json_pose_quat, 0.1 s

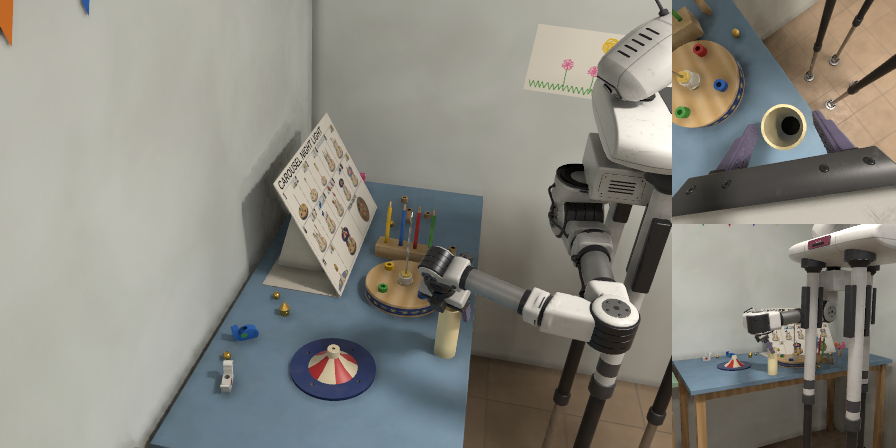R 500 145 935, -19 -47 -86, -93 38 0, 76. Base. Camera 508 1432 1912, 18 -84 -51, -97 -23 3
{"arm": {"position": [0.500, 0.145, 0.935], "rotation": [0.217, 0.537, -0.802, 0.146], "gripper": 0.076}, "base": [0.000, 0.000, 0.000]}

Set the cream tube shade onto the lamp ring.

{"arm": {"position": [0.500, 0.146, 0.934], "gripper": 0.036}}
